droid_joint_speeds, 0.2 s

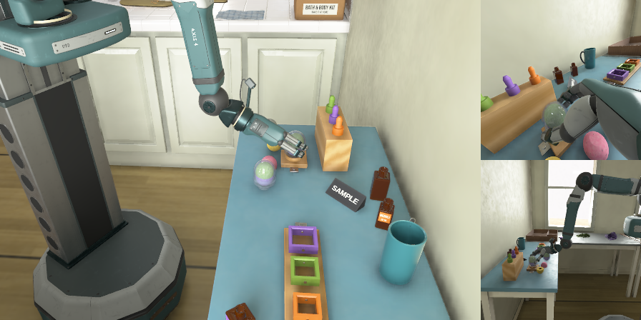R joints -20 73 99 -52 65, 634 247 62, 35 71 -62, 90 -45 -1, 63, tips 18 6 125, 22 84 126, 4 84 126. Torso joints 737. Camera 1026 -543 617, -48 67 -57, 82 57 -2

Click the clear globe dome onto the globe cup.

[0.00, 0.00, 0.00, 0.00, 0.00, 0.29, -0.005, 0.018, 0.000, 0.000, 0.000, 0.000, 0.000, 0.000, 0.000, 0.000]
